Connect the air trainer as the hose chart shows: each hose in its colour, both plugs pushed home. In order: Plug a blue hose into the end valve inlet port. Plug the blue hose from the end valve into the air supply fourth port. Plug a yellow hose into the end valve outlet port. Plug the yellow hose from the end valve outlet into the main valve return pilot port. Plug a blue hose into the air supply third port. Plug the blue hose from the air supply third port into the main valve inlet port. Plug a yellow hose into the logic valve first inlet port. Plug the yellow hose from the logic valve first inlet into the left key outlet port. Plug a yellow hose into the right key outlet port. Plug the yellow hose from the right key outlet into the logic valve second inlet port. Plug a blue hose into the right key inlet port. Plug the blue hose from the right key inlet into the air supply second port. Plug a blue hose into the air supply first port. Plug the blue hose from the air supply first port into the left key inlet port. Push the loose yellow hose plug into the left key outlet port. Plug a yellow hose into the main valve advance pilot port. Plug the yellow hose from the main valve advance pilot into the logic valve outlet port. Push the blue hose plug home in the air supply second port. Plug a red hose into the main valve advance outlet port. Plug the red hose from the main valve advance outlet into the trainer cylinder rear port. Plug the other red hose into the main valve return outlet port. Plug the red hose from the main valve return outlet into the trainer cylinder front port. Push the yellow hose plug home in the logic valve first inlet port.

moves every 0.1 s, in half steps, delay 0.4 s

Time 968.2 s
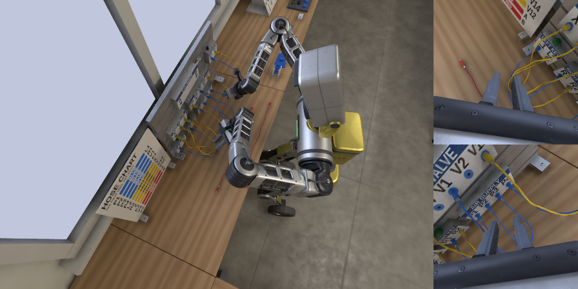C566 R496746430448576539577521560026e560679466 L484740349441577475460500592021e507671297

R500546490493480508500e526544517 L551546445500462500500
R494540492493482508500e519532511 L550548448500460500500
R480534498495482509500e516532508 L549548449499460498500
R467524506495482509500e515528506 L549550452499462498500
R459514512496480508500e514518504 L547554453500462500500
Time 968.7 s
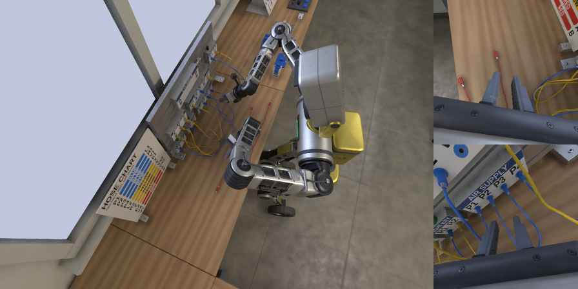C566 R491757430438574526564529571026e564691471 L497750335453577457433500574021e505675297

R454504516496480508500 L545556454500462500500
R454502516495482507500 L542558459500462500500
R460500514495486507500e505510503 L534558468500466500500
R469500509495488507500 L527556476500470500500
R481500508497492502500 L517542486500478500500
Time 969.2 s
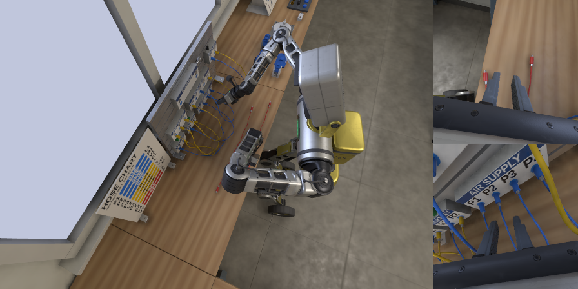C566 R484766431429569509546537580026e569699473 L512765320474577441409500541021e502684296

R488498504498496501500 L506526495500486500500
L502512499
hold
R500500500
hold
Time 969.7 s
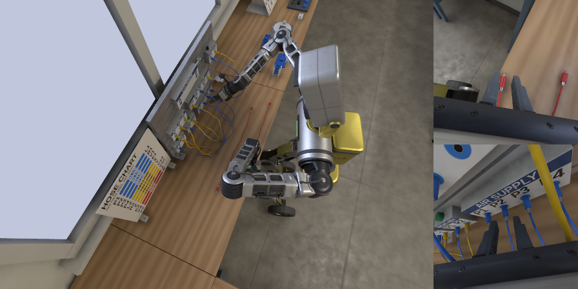C566 R475766434425566499535542583026e570700474 L519779313490576436401500515021e501697293

hold
hold
L498500501
hold
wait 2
R494504499
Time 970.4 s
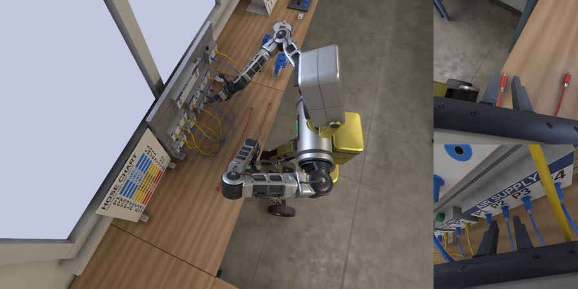C566 R475766434425566498535542583026e570700474 L520780313491576436401500514021e501698293

R489508499
R482514499
R477520500500502500500
R474522500
R476522501
R480516500
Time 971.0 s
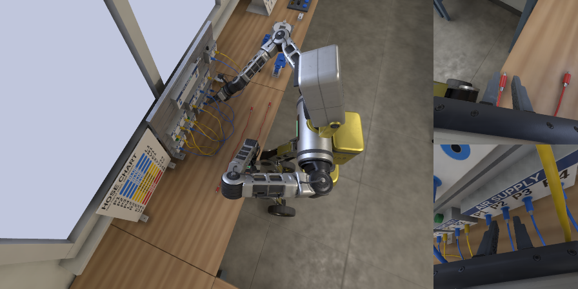C566 R473767434425566498535542583026e568701473 L519780313491576436401500514021e501698293

R487510500
R494504499
hold
R500500500
R500500500500500500473
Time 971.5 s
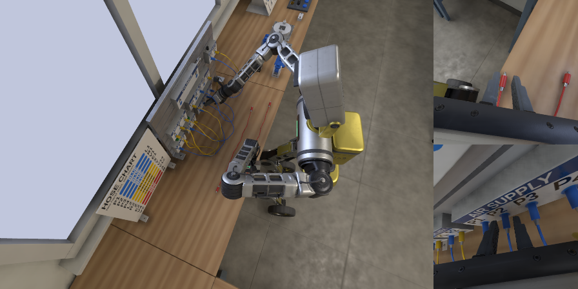C566 R467772434425566499536542583026e562703471 L519780313491576436401500514021e501698293

hold
hold
hold
hold
hold
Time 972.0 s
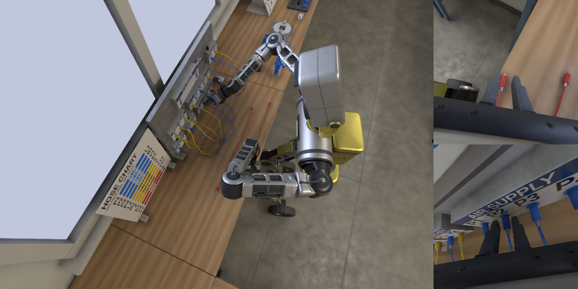C566 R466773434425566499536542583012e561703470 L519780313491576436401500514021e501698293

R500500500498498494500
R500498500495496491500
hold
R498498501499498498500
R496500501
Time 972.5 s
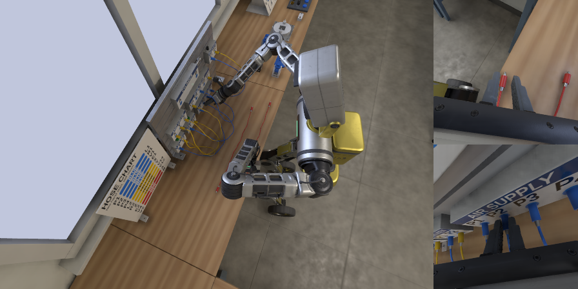C566 R466773434425566499536542583011e561703470 L519780313491576436401500514021e501698293

R492500503
R487500506
R481500508
R479498509
R481498508
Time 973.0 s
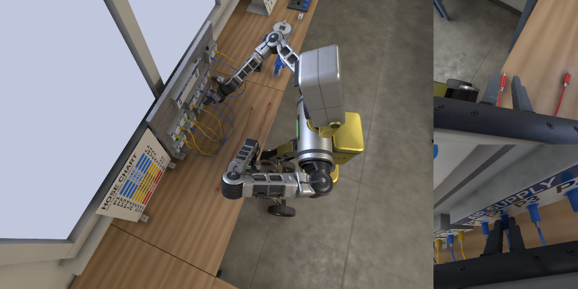C566 R466772434429570496536542583011e560701470 L519780313491576436401500514021e501698293

R491498505
R500498500
R502498499
hold
hold
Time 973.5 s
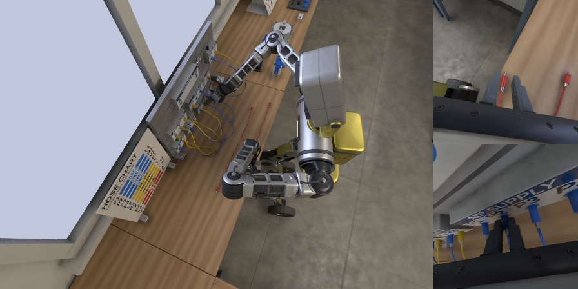C566 R466772434429571495536542583011e560700470 L520780313491576436401500514021e501698293

R500498497501500502515
hold
hold
hold
R507496502
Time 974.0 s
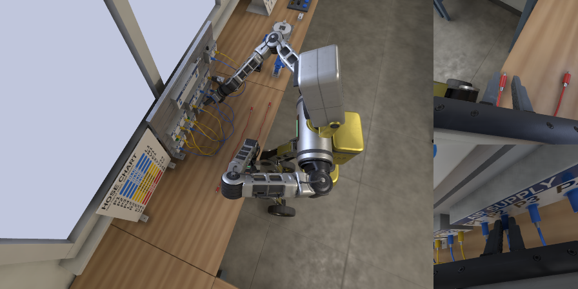C566 R466772434428570496536542583011e560701470 L519780313491576436401500514021e501698293

R517484502
R528476503499508498500
R535472506501520494500
R538474506501528492500
R541482503503534490500
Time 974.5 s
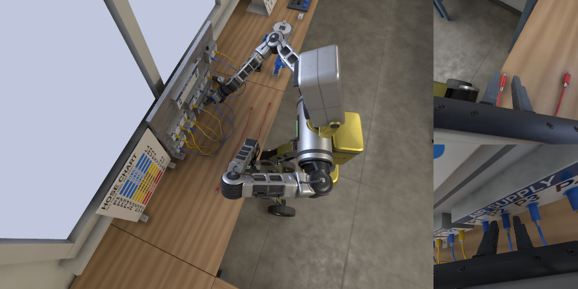C566 R467771434428569496536542583026e561701470 L519780313491576436401500514021e501698293

R542486502503536490500e492488496
R541488501503536490500e485488494
R544490501504538489500e482492494
R548490500504538489500e476488489
R550490499501536489500e479490489
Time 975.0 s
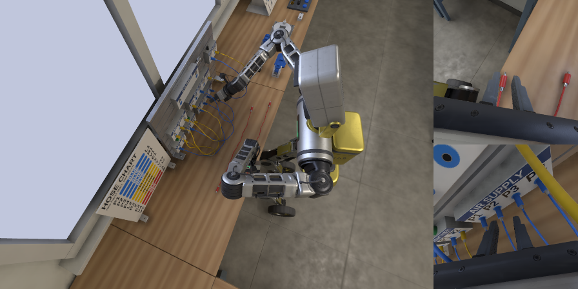C566 R477765435433573511554539575026e566699472 L519780313491576436401500514021e501698293

R552490498501536489500
R554492498504536489500 L500500500
R556490497504536489500
R556492497501538489500
R557492498503538490500
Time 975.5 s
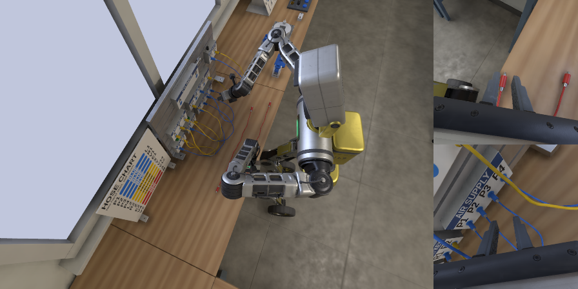C566 R491762435450579535582530549026e561696470 L519780313491576436401500514021e501697293

R563496499504536489500
R566498499501536489500
R567502501501538489500
R570506501504538489500e489500493
R571512503504536489500e492488493
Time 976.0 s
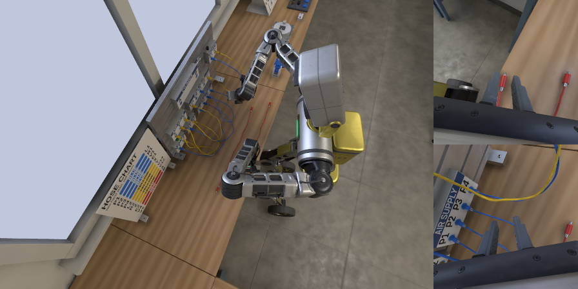C566 R507759435473581552596521518026e556695467 L519780313491576436401500514021e501697293

R573518506503536490500e501492502
R579526509501538489500
R584532510501538489500
R589536509503536490500
R596540509503536490500
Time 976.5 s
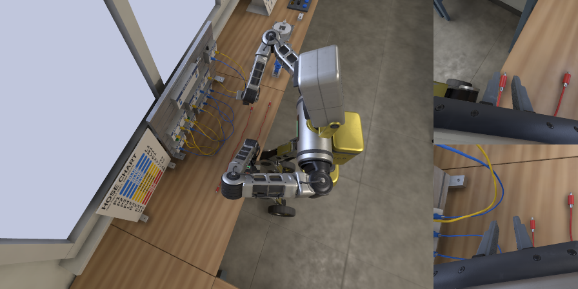C566 R526761435500581558598511484026e554695466 L519780313491576436401500514021e501698293

R597546510503532490500
R593550508501528492500
R576544506501522494500
R548536503500514497500
R522522503500506497500
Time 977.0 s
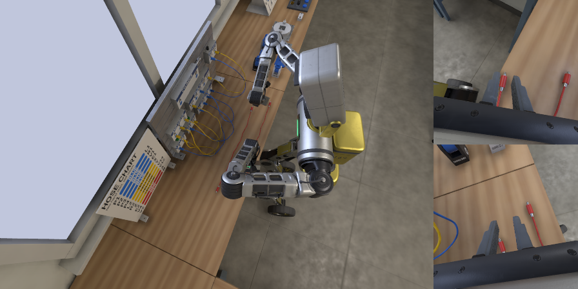C566 R550771438528579555587503451026e559701469 L519780313491576436401500514021e501697293

R506510501
R500502500
hold
hold
R499508498 L500508500
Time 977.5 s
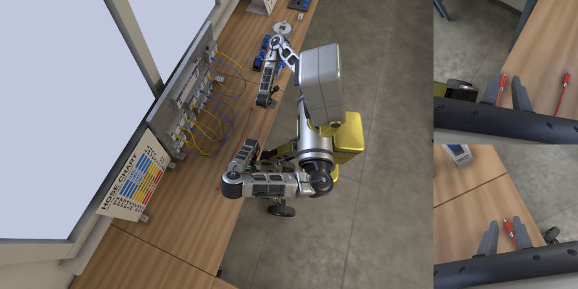C566 R565780439539577551580500439026e567707472 L519780313491576436401500514021e501697293

R499516498 L500520500502502499500
R499526498 L500530500502506499500
R500532497 L500536500500506500500
R500528497 L500532500500504500500
R500520500 L502522499
R500512500 L502512499
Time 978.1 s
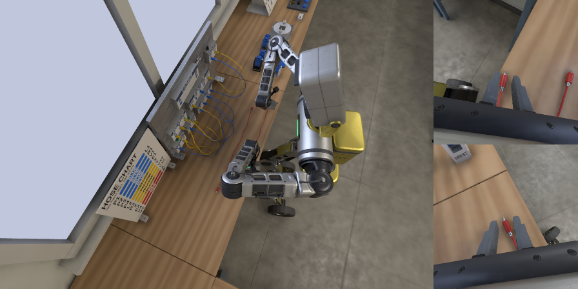C566 R565783439539577551580500440026e566708472 L519782313491577436401501515021e501699294

hold
hold
R500502500498500501473 L500504500500500500478
hold
R498502501
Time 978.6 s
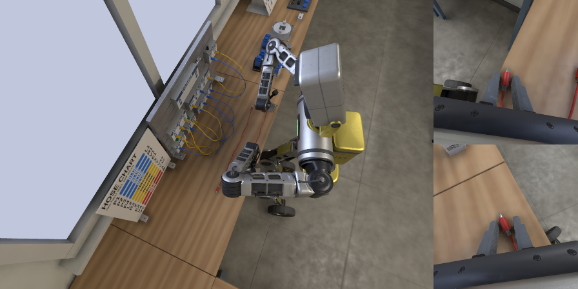C566 R565788439539577551580500440026e563711470 L519788313489576436402500517021e501703295

hold
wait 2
R493482495500498500500 L498490501502502499500
R486460488500494500500 L497474505503504500500
R468436479500488500500 L486454508504512502500
R446424474502482499500 L473440511505522503500
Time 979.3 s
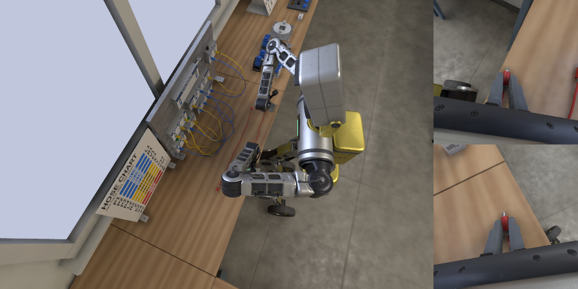C566 R565788439539577551580500440011e564711471 L519788313489576436402500518011e501703296

R428426470502478499500e435456469 L462438510505528503500
R415432470500472500500 L455442507508530504500
R408438470500468500500e430422450 L450446504508530504500
R407444472500466500500e435408439 L446448502507530505500
R411446474500464500500e456424451 L442452500507528505500
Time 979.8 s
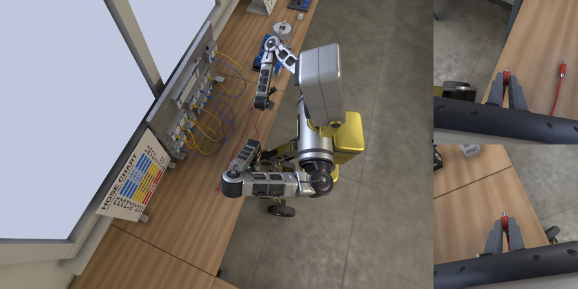C566 R558776435534577554585500447011e559707469 L516779315482578440404498527011e501696294

R417448476500462500500e470434452 L441454503508528504500
R423450477500462500500e480442462 L442458505507528502500
R429452477500462500500e489460473 L444460506505528503500
R434454481501462502500e495470481 L447460514507526505500
R438454483501462502500e500474487 L452458523507526505500
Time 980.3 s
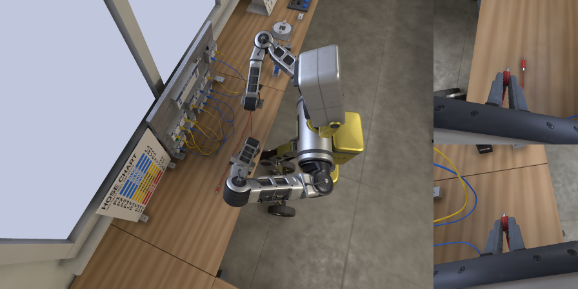C566 R536760427518577561596500471011e542687456 L504766316465581452414493550011e504681283

R441454480500460500500e504474489 L457458529507526505500
R444456480500462500500e505474491 L459460535508526504500
R445458482498462501500 L461460541508528504500
R445460482498462501500 L460456549508530504500
R446466486501462502500 L463454560508532504500
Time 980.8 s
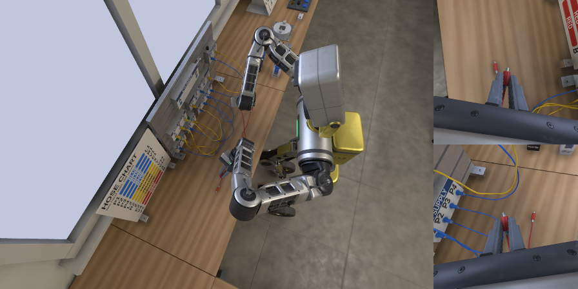C566 R514746421493577564599500511011e539676449 L487753319451582470432485572011e509673272

R447474488501464502500 L462450568509534505500e506484508
R449482490500468500500 L464450574509536505500
R451490493500470500500 L469450578509536505500
R456500496500472500500 L472452578509536505500
R460504498500472500500 L473454579509538505500
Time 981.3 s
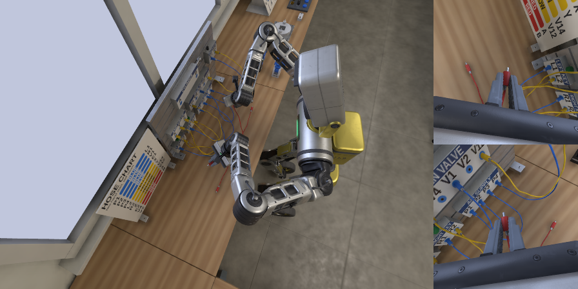C566 R499734416470577557589500546011e542670448 L476741331443581491455478586011e512670269

R463508498498472501500 L476456583509538505500
R464514500498474501500 L479456583511536504500
R467518503500474500500 L480454582511536504500e493502526
R470520503500472500500 L482456583509536505500e491504530
R471524505500472500500 L484456584511538507500e489508534
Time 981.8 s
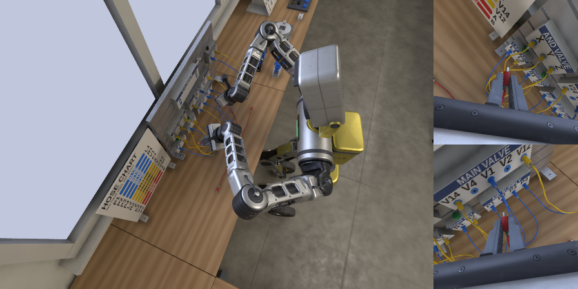C566 R487732414457577548574500567011e543671450 L468729350440579515484470594011e511668273

R472526504500472500500 L485460581509536505500e487514536
R480522503500478500500 L488468563508528504500
R487514503498484501500 L493478543505518503500
R493506501 L497488522504510502500
R497502500500498500500
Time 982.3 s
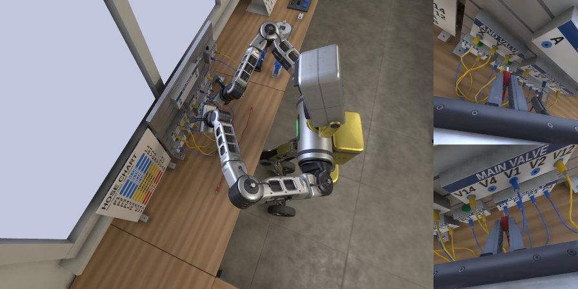C566 R477737414445577533552500586011e545675454 L462715376448573545522461589011e509669281

hold
hold
hold
hold
hold
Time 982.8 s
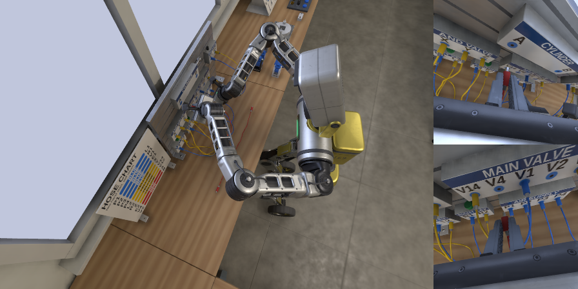C566 R473741415441577526541500591011e546678457 L460710386454569556536457583011e507672286

hold
R487502506 L488498507
R471504512499500498500 L476498514498500501500
R464504516 L468502518
R464500516 L467502516
R471498512 L473500514
R479500509 L479500509
R489500506 L489500506
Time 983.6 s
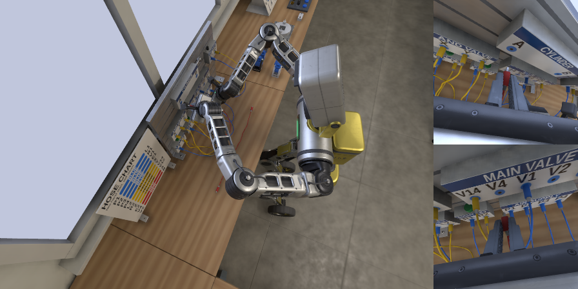C566 R470741416442577526541500591011e546679456 L458710387454570555536458583011e506673289

hold
L500498500
hold
hold
R497500500 L497500500
